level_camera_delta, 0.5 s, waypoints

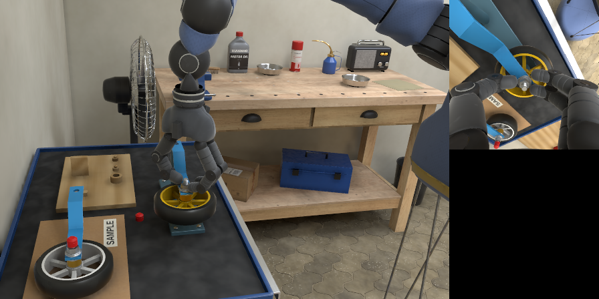R -54 443 822, 0 100 0, 90 0 -44, 22, tips 0 -23 159, 15 21 160, -15 21 160. Camera 531, 2 40 92, 100 -5 0

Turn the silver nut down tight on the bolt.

R500500500500500500489t500503500i500491500m500496500
